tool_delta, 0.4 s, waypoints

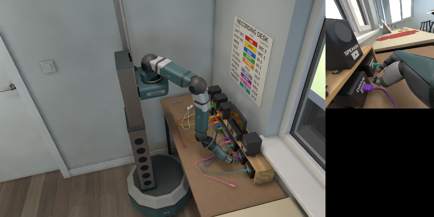R 326 1154 980, 84 55 0, 3 -4 -100, 8, tips 15 30 125, 15 64 126, 6 43 74. Base. Camera 1219, -5 60 80, 100 9 0

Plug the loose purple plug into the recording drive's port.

R482491464487497473496t501502500i500497500m500500500 B500500500
